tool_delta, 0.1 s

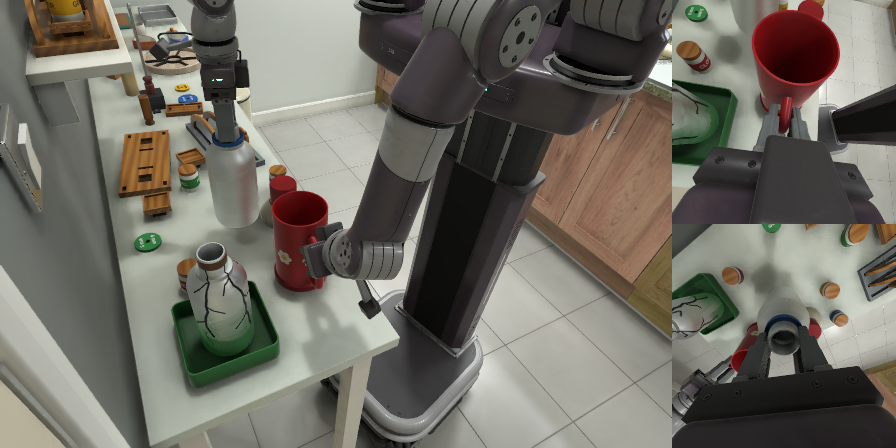R -175 383 673, 0 100 0, -16 0 99, 41. L -9 529 510, -31 69 65, 90 0 43, 18. Base. Camera 1454, 3 67 74, 100 -4 0

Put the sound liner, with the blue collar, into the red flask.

R491491450500500499494 L500500500500500500482 B500500500
